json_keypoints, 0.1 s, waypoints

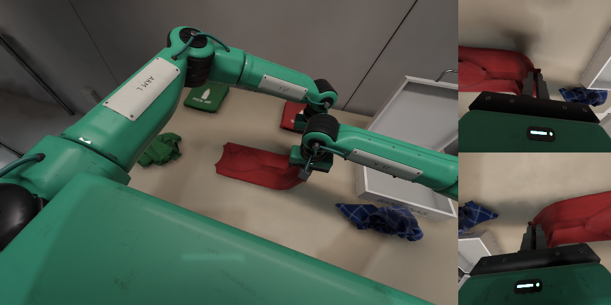R 474 -114 931, 2 -14 -99, 0 99 -14, 7. L 607 -107 932, -4 -15 -99, 1 -99 15, 7. Base. Head 20 55. Camera 124 23 1468, 53 20 -82, 34 -94 0
{"right": {"points": [471.6, -97.8, 1050.0, 473.7, -127.8, 933.1, 473.5, -101.1, 929.3]}, "left": {"points": [612.8, -89.0, 1050.5, 607.7, -120.5, 934.0, 607.3, -93.4, 930.0]}, "base": [0.0, 0.0, 0.000], "head": [0.349, 0.961]}

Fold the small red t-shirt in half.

{"right": {"points": [470.0, -59.8, 1071.6, 471.5, -86.1, 953.7, 471.2, -58.3, 950.8]}, "left": {"points": [612.0, -45.6, 1071.1, 606.4, -79.0, 955.1, 606.0, -51.9, 950.6]}, "base": [-0.4, 0.1, -0.001], "head": [0.334, 0.953]}
